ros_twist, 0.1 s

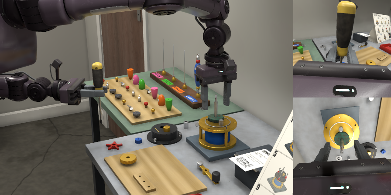R 501 -448 142, 0 0 -100, -90 44 0, 61. L 332 -138 162, 50 -87 0, -87 -50 0, 23. Base. Camera -629 -1207 693, 69 63 -36, 67 -75 -4

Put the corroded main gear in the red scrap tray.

right_twist: {linear: {x: 0.003, y: -0.007, z: -0.109}, angular: {x: 0.00, y: 0.00, z: 0.00}}
right_gripper: {position: 0.061}
left_twist: {linear: {x: 0.000, y: 0.000, z: 0.000}, angular: {x: 0.00, y: 0.00, z: 0.00}}
left_gripper: {position: 0.000}
cmd_vel: {linear: {x: 0.000, y: 0.000}, angular: {z: 0.00}}
